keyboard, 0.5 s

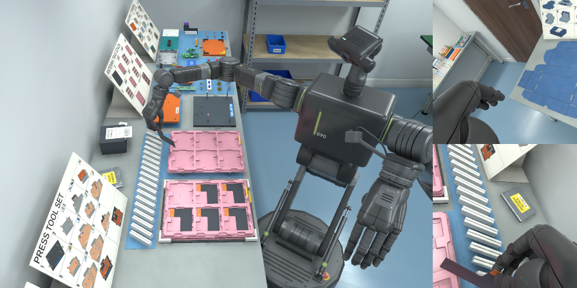R -216 962 1149, 16 98 7, -67 16 -73, 0, tips 15 41 124, 24 51 125, 6 52 125, -10 41 57, -21 41 52. L 318 607 396, 0 100 0, 53 0 85, 96, tips 15 12 123, 21 -106 124, 4 -106 125, -13 -107 122, -28 -104 102. Base. Camera 1095, 3 67 74, 100 -4 0

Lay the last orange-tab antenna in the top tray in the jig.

R> d48 f11 s132 i10 e22 l17 ring 0 2 -1 L> a1 f1 s1
